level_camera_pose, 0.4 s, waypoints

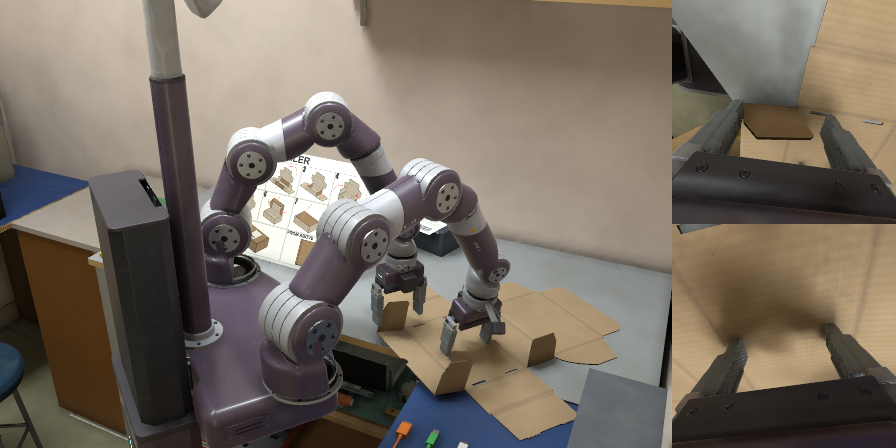R 273 856 1181, -9 98 20, -90 0 -44, 93. L 131 823 1243, -1 100 0, 90 1 43, 93. Camera 874, 0 44 90, 100 1 0
R568714545491598520410500456093 L533706561499600500590501543093

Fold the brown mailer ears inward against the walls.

R568717545492597521410502456094 L538699563499600500590501543092
